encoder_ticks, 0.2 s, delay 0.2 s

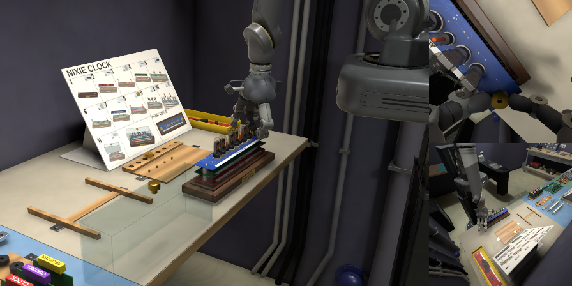R joints 21 36 -4 135 12 10 13, 385 -151 87, 0 0 -100, 57 -82 0, 21, tips 0 -24 157, 30 105 172, 0 20 159, -30 105 172. Torso joints 890. Base. Camera 135 1078 541, 27 -89 -36, -95 -30 3
2291,2456,2005,3589,2187,2166,2198,21,0,-24,157,30,105,172,0,20,159,-30,105,172,890,0,0,2048

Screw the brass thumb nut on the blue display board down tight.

2356,2458,2075,3587,1922,2164,1884,29,0,-27,157,30,108,169,0,23,159,-30,108,170,890,0,0,2048
